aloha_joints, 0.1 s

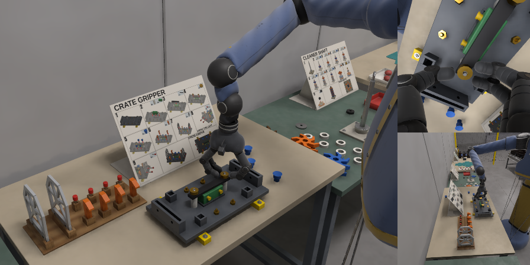R joints 74 55 -102 122 -74 -21 158, 549 -289 91, 1 0 -100, 100 -5 1, 31, tips 0 -27 159, 15 26 160, -15 26 160. Torso joints 919. Base. Camera 273 826 919, 27 -82 -50, -95 -32 1
[1.297, 0.953, -1.772, 2.135, -1.288, -0.374, 2.764, 0.20, 0.000, -0.027, 0.159, 0.015, 0.026, 0.160, -0.015, 0.026, 0.160, 0.919, 0.000, 0.000, 0.000]

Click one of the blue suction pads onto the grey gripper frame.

[1.301, 0.955, -1.769, 2.139, -1.294, -0.370, 2.768, 0.20, 0.000, -0.027, 0.159, 0.015, 0.026, 0.160, -0.015, 0.026, 0.160, 0.919, 0.000, 0.000, -0.001]
